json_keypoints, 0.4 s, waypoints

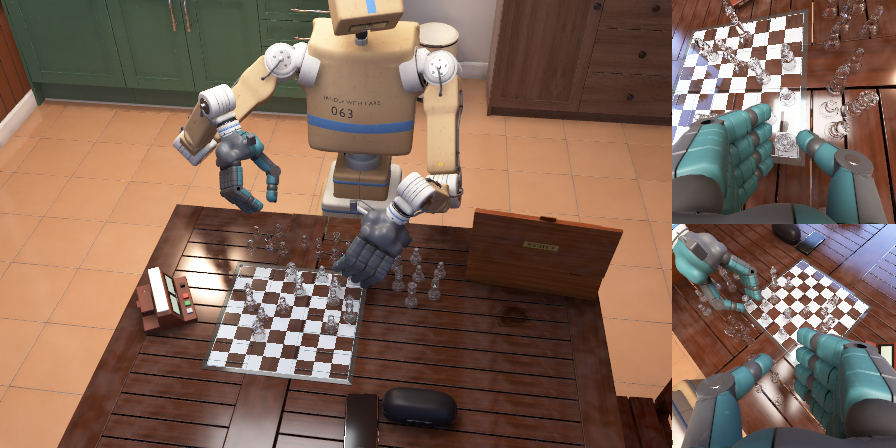R 577 -201 204, 43 44 -79, 70 -71 -1, 33, tips 0 -31 181, 43 28 184, 14 28 184, -14 28 184, -43 28 184. L 644 52 57, 21 -54 -81, -98 -8 -20, 34, tips 0 32 180, 43 -28 184, 14 -28 184, -14 -28 184, -43 -28 184. Camera 1947 221 1353, -74 -12 -66, -14 99 -2
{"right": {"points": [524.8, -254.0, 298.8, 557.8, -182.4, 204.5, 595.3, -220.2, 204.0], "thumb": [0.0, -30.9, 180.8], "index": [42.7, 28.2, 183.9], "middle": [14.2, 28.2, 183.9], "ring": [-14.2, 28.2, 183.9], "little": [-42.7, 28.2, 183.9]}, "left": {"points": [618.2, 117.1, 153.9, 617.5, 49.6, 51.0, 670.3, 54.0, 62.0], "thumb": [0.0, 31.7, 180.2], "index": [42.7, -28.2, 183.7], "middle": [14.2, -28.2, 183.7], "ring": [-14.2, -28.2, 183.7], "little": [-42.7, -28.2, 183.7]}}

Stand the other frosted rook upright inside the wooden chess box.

{"right": {"points": [524.9, -253.9, 298.8, 557.9, -182.3, 204.5, 595.3, -220.0, 204.0], "thumb": [0.0, -30.6, 180.8], "index": [42.7, 28.3, 183.9], "middle": [14.2, 28.3, 183.9], "ring": [-14.2, 28.3, 183.9], "little": [-42.7, 28.3, 183.9]}, "left": {"points": [618.2, 117.1, 154.0, 624.0, 50.2, 52.5, 663.7, 53.4, 60.8], "thumb": [0.0, 25.4, 180.2], "index": [42.7, -20.4, 183.7], "middle": [14.2, -20.4, 183.7], "ring": [-14.2, -20.4, 183.7], "little": [-42.7, -20.4, 183.7]}}
